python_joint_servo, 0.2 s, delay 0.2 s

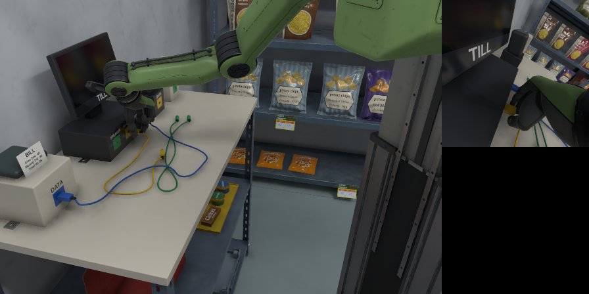R joints 14 36 66 -96 117, 390 -554 48, 7 -5 -100, -63 -78 0, 20, tips 15 30 124, 24 64 126, 7 64 126, -10 40 66. Torso joints 810. Base. Camera 496 444 539, -30 -82 -49, -94 34 0
arm.servo_j([0.238, 0.631, 1.155, -1.684, 2.038])
arm.gripper.move(0.020)
arm.move_thumb(0.015, 0.030, 0.124)
arm.move_index(0.024, 0.064, 0.126)
arm.move_middle(0.007, 0.064, 0.126)
arm.move_ring(-0.010, 0.040, 0.066)
torso.move(0.810)
base.move(0.000, 0.000, 0.000)

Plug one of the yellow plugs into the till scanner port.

arm.servo_j([0.233, 0.632, 1.159, -1.685, 2.039])
arm.gripper.move(0.011)
arm.move_thumb(0.015, 0.031, 0.124)
arm.move_index(0.024, 0.060, 0.125)
arm.move_middle(0.007, 0.054, 0.126)
